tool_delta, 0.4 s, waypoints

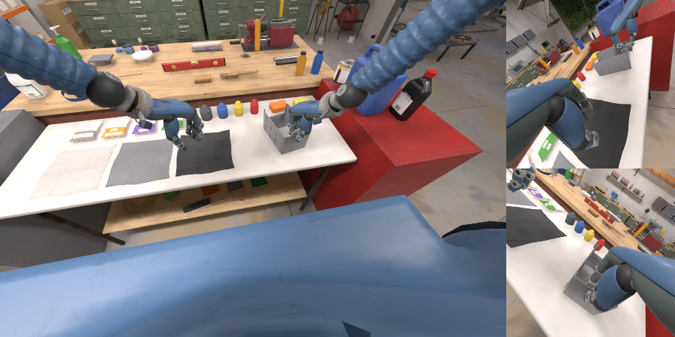R 207 562 591, 0 100 0, -49 0 87, 0, tips 27 62 198, 36 86 200, 7 84 199, -22 83 192. L -263 504 505, 0 100 0, -56 0 -83, 43, tips 27 -41 198, 37 -109 200, 7 -109 200, -22 -110 194. Camera 1474, 0 81 58, 100 0 0

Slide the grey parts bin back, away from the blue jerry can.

R572516499499501485500t502524491i500486495m500496498r500500500 L500500500500500500499t500500500i500500500m500499500r500500500
